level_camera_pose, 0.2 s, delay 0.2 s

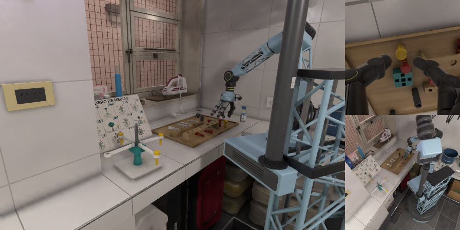R 398 393 1401, -6 100 -4, -81 -7 -59, 38, tips 0 -32 176, 30 125 157, 0 29 178, -30 123 159. Base. Camera 503, 0 27 96, 100 -1 0
R599598600494600496419493441038t500500500i500500500m500500500r500500500 B500500500

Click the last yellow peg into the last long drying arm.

R599601601494600496419493441038m500499500r500502498
